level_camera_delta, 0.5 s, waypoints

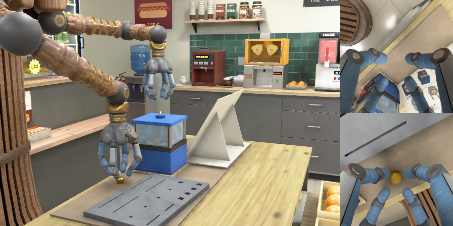R -181 441 1268, 0 100 0, -98 0 18, 44, tips 0 -32 179, 32 0 179, 0 32 179, -32 0 179. L -55 234 1739, 0 100 0, 41 0 91, 56, tips 0 38 179, 38 0 179, 0 -38 179, -38 0 179. Base. Camera 493, 0 18 98, 100 1 0

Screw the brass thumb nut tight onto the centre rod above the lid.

R500524501500500500499t500500500i500500500m500500500r500500500 L500500500500500500501t500500500i500500500m500500500r500500500 B500500500
